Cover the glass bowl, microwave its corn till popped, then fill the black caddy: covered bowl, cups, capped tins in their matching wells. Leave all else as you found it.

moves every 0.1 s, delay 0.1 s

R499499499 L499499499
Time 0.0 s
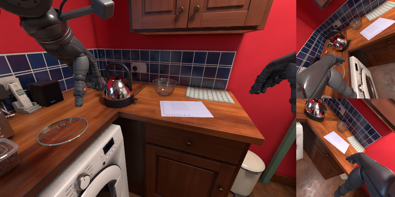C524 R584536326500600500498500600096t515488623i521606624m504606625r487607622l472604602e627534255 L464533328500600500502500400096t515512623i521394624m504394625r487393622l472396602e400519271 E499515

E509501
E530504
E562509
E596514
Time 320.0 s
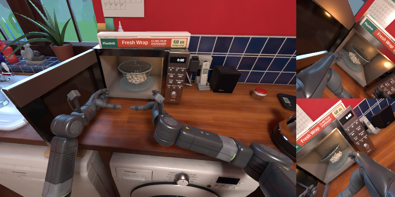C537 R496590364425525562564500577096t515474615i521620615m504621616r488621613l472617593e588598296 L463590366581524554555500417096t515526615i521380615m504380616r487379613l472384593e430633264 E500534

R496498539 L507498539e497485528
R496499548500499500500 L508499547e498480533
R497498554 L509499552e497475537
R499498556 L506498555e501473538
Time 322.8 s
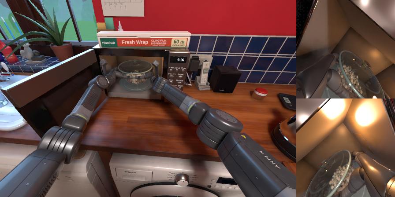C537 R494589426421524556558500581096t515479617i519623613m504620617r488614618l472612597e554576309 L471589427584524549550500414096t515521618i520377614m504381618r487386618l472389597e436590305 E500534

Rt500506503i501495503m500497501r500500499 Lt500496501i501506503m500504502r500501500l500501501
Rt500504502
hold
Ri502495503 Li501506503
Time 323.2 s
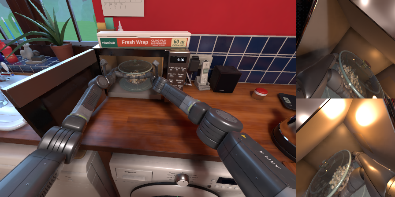C537 R494589427421524556558500581096t515480618i519623614m504619618r488614617l472611597e554576310 L471589427584524549550500414096t515519619i520378614m504382619r487387618l472389598e436589305 E500534

hold
R498497497 L503496497
R498490496t500503501 L503489496
R498482492 L503481493
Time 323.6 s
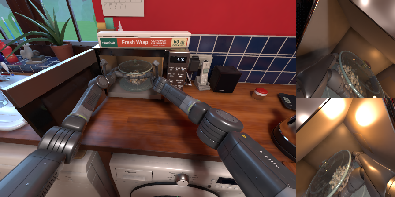C537 R494588426421524556558500581096t515480618i519623614m503619618r488614617l472611597e554576310 L471589427584524549551500414096t514519619i520379614m503383619r487387618l472390598e436589305 E500534

R497481480t502503501 L502479480t502497501
R497485465e535510497 L502484465502501500500
R496492452502499500500e539517493 L501491452
R496494445e537518491 L501493445
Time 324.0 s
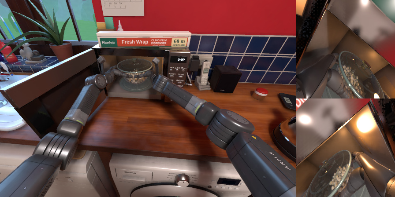C537 R494584417421525556558501581096t514480618i519622614m503619618r488614617l472611597e568579308 L470584418584525549551500414096t514519618i519379615m503383619r487387618l472390598e429600297 E500534

R495495441e533519489 L500495441i502504502m501502500e477536468
R495495441e528517488 L500495441e479531467
R495495441e524514488 L500494441e482527467
R496496440t502503501e520513489 L500495441502501500500e484525466
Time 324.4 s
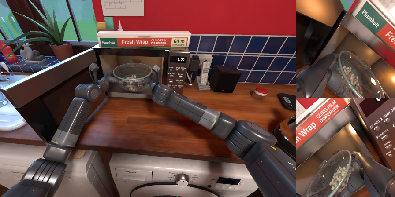C537 R493583395421524557558500581096t514479618i519622614m503619618r488614617l472611597e581587303 L469583396584524549551500414096t514519618i519379614m503383619r487387618l472390598e420614284 E500534

R496496440502499500500e517512489 L500496440e484523465
R496496440e513512490 L500495440e484520465
R496495442e510511492 L500495442
R496496443e507510493 L500496444i503504503
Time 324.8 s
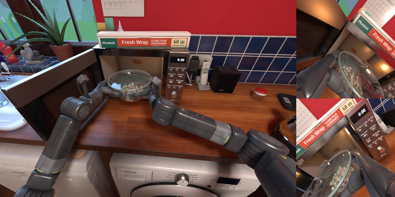C537 R492583371421524557558500581096t515480618i519622614m503619618r488614617l472611597e587592299 L468583372584524549551500414096t514519618i519379614m503383619r487387618l472390598e414623270 E500534

R496496451e503508494 L500496451502501500500t502496502
R497496458e501507495 L500496459
R498497469e500506497 L501496470
R498497479502499500500 L502497479
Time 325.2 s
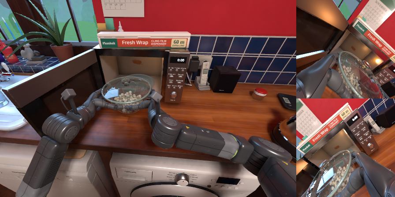C537 R491583352421524557558500581096t515480618i519623614m503619618r488614617l472611597e588595298 L467583353584524549551501414096t514519619i519379615m503383619r487387618l472390598e411627259 E500534

R498496488 L502497488
hold
hold
L503496498502501500500
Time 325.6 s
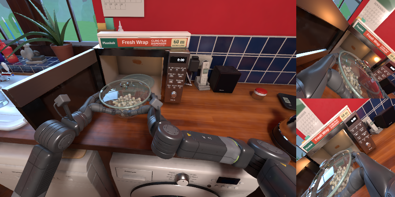C537 R490583350421523557558499581096t515480618i519623614m503619618r488614617l472611597e587596297 L467583350584524549551501414096t514518619i519378615m503383619r487387618l472390598e410628257 E500534

hold
hold
hold
hold
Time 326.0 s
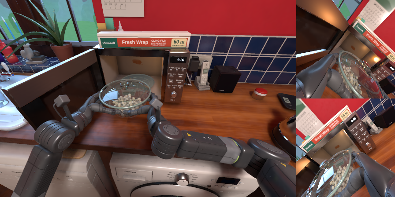C537 R490583349421523557558499581096t515480618i519623614m503619618r488614617l472611597e587596297 L467583350584523549550501414096t514518619i519378615m503383619r487387618l472390598e410628257 E500534

hold
B498500500
B494500501
B489500501
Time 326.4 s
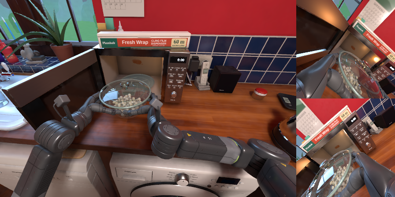C537 R490583349421523557558499581096t515480618i519623614m503619618r488614617l472611597e587596297 L467583350584523549550501414096t514518619i519378615m503383619r487387618l472390598e410628256 E500534

B485500502
B480500502
Li504504502 B476500503
B471500503
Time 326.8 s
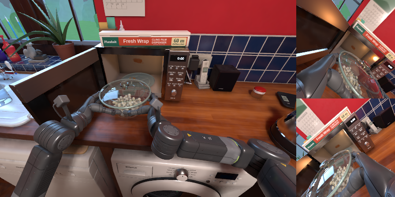C537 R490583349421523557558499581096t515480618i519623614m503619618r488614617l472611597e587596295 L467583350584523549550501414096t514518619i519378615m503383619r487387618l472390598e410628254 E500534

B467500504
B463500504
B459500505
B456500505
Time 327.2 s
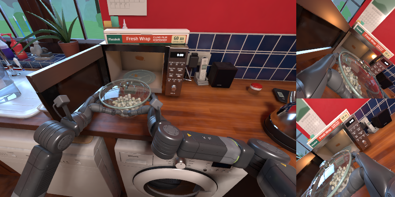C537 R490583349421523557558499581096t515480618i519623614m503619617r488614617l472611597e587596295 L467583350584523549550501414096t514518619i519378614m503383618r487387618l472390598e410628254 E500534

B452499506
B449499506
B445500507
B442500507
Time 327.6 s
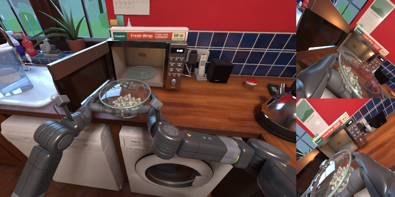C537 R490583349421523557558499581096t515480618i519623614m503619618r488614617l472611597e587596294 L467583350584523549550501414096t514518619i519378614m503383618r487387618l472390598e410628253 E500534

B439500507
Rt501503501 B436499507
B434499508
B431499508
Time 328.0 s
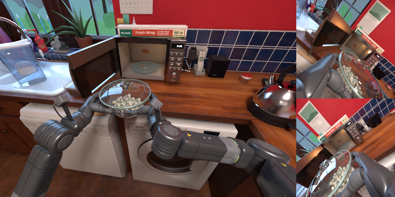C537 R490583349421523557558499581096t515480618i519623614m503619617r488614617l472611597e587596294 L467583350584523549550501414096t514518619i519378614m503383618r487387618l472390598e410628252 E500534

Rm501497501 B429500508
B428500508
B426499509
B424499509
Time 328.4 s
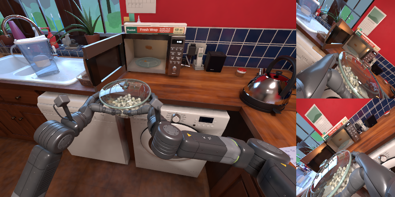C537 R490583349421523557558499581096t514480618i519623614m503619617r488614617l472611597e587596293 L467583350584523549550501414096t514518619i519378614m503383618r487387618l472390598e410628252 E500534

B424499509
B424500509
B423500510
Lt503497501m500502501 B423499509
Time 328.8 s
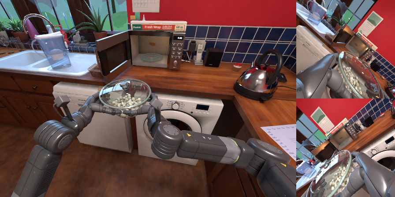C537 R490583349421523557558499581096t514480618i519623614m503619617r488614617l472611597e587596294 L467583350584523549550501414096t514518619i519378614m503383618r487387618l472390598e410628253 E500534

B421499509
B422499509
B424499509
Ri502495502 B424499509
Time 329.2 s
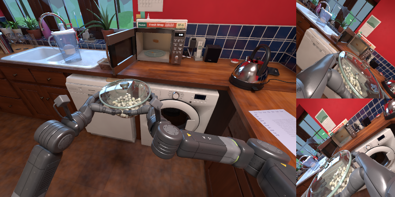C537 R490583349421523557558499581096t515480618i519623614m503619617r488614617l472611597e587596294 L467583350584523549550501414096t514518619i519378614m503382619r487387618l472390598e410628253 E500534

B425500509
B427500509
B428500509
Ri503495503 B431499508
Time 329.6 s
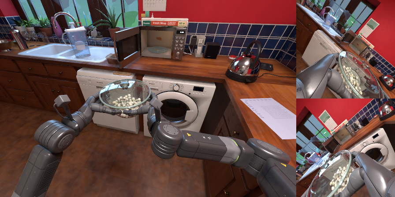C537 R490583350421523557558499581096t515480618i518623613m503619617r488614617l472611597e587596294 L467583350584523549550501414096t514518619i519378614m502382619r487387618l472390598e410628253 E500534

B433499508
B435499507
B438500507
B441500507
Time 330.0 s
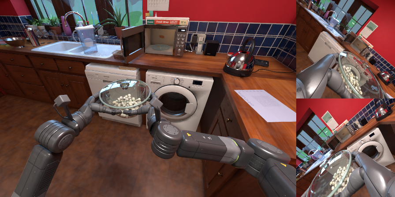C537 R490583350421523557558499581096t515480618i518623613m503619617r488614617l472611597e587596298 L467583351584523549550501414096t514518619i519378614m502382619r487387618l472390598e410628257 E500534

B443500507
B446500506
B450500506
B453499506
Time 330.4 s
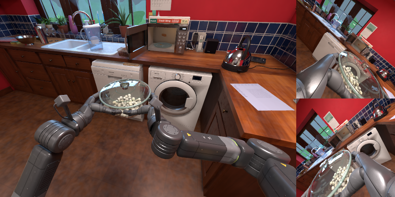C537 R490583350421523557558499581096t515480618i518623613m503619617r488614617l472611597e587596295 L467583351584523549550501414096t514518619i519378614m502382619r487387618l472390598e410628254 E500534

B457499505
B461500504
B465500504
B469500504
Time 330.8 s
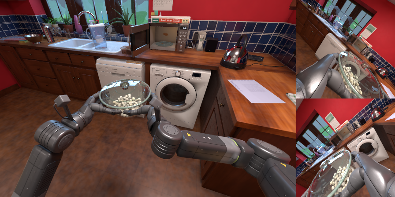C537 R490583350421523557558499581096t515480618i518623613m503619617r488614617l472611597e587596296 L467583350584523549550501414096t514518619i519378614m502382619r487387618l472390598e410628255 E500534

B474500503
B478500503
Lt501497502i503504502 B482500502
B486500502
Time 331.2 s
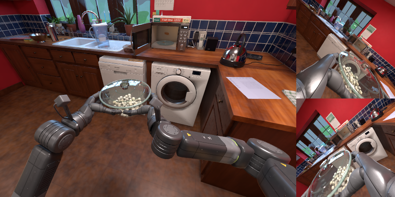C537 R490583350421523557558499581096t515480618i518623613m503619617r488614617l472611597e587596297 L467583351584523549550501414096t514518619i519378614m502382619r487387618l472390598e410628256 E500534

B491500501
hold
B499500498
B500500494
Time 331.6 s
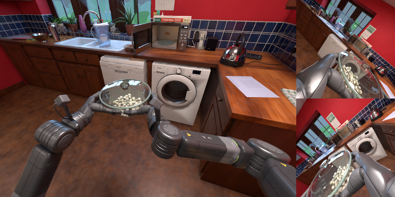C537 R490583350421523557558499581096t514480618i519623613m503619617r488614617l472611597e587596298 L467583351584523549550501414096t513518619i519378614m502383619r487387618l472390598e410628257 E500534

Lt503496501 B499500487
B499500481
B498500475
B498500470
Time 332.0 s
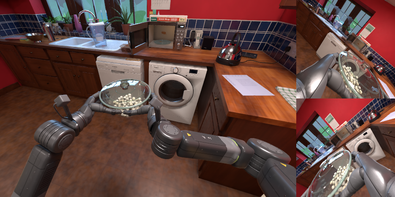C537 R490583349421523557558499581096t514480618i519623613m503619617r488614617l472611597e588596296 L467583350584523549550501414096t513518619i519378614m502382619r487387618l472390598e410628257 E500534

B497500464
B497500458
Rt502503502 B497500452
B496500447
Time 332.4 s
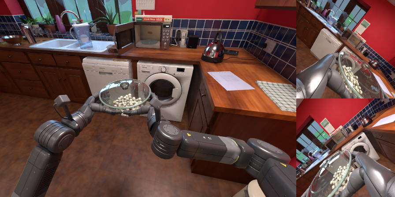C537 R490583349421523557558499581096t514480618i519623613m503619617r488614617l472611597e589596295 L467583350584523549550501414096t514518619i519378614m502382619r487387618l472390598e410628258 E500534

B496500443
B496501439
Rt502503501 B496501435
B495500430
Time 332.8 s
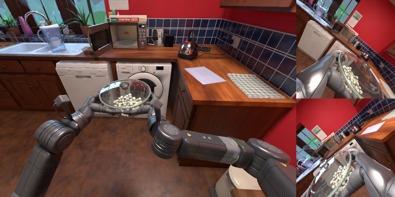C537 R490583349421523557558499581096t514480618i519623613m503619617r488614617l472611597e589596295 L467583350584523549550501414096t513518619i519378614m502382619r487387618l472390598e410628259 E500534

Ri503494503 B495500427
Lt503497501i502504502 B494500422
B494500420
B494500419
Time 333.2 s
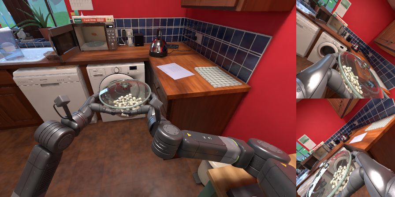C537 R490583349421523557558499581096t515480618i519622613m503619617r488614617l472611597e587596297 L467583350584523549550501414096t514518619i519378614m502382619r487387618l472390598e410628256 E500534

B494501417
B494501414
B494501412
B494500411
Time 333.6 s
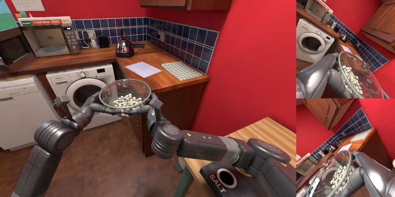C537 R490583349421523557558499581096t515480618i519622613m503619617r488614617l472611597e590596294 L467583350584523549550501414096t514518619i519378614m502382619r487387618l472390598e411628259 E500534

B494500412
B494501412
B494501412
Rt501502501 B494501411
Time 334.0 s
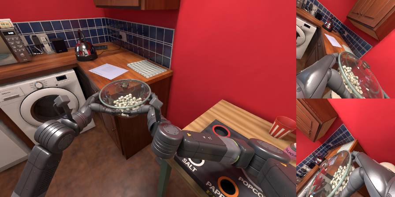C537 R490583349421523557558499581096t515480618i519622613m503619617r488614617l472611597e590596294 L467583350584523549550501414096t514518619i519378614m502382619r487387618l472390598e411628259 E500534

B494500413
Li502505503m502502501 B494500414
Rm501498501 B494500416
B494500420
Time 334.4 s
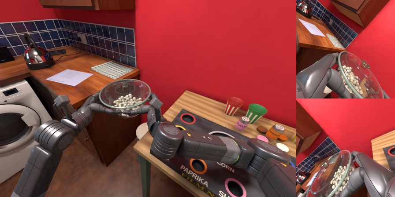C537 R490583349421523557558499581096t515480618i519622613m503619617r488614617l472611597e590596294 L467583350584523549550501414096t514518619i519378614m502382619r487387618l472390598e411628259 E500534

B494500422
B495501425
B495501429
B495500433
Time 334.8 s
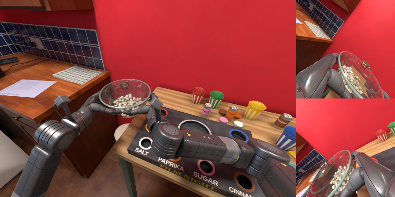C537 R490583349421523557558499581096t515480618i519622613m503619617r488614617l472611597e589596295 L467583350584523549550501414096t514518619i519378614m503382619r487387618l472390598e410628259 E500534

Ri503494504 B495500436
B496500441
B496500446
B497500451
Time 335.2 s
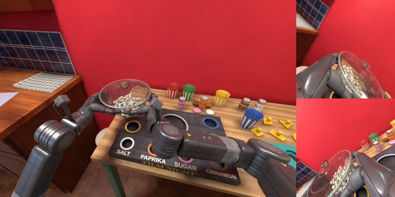C537 R490583349421523557558499581096t515480618i519623614m503619618r488614617l472611597e589596296 L467583350584523549550501414096t514518619i519378614m503382619r487387618l472390598e410628258 E500534

B497501457
B497500462
B498500467
B498500473
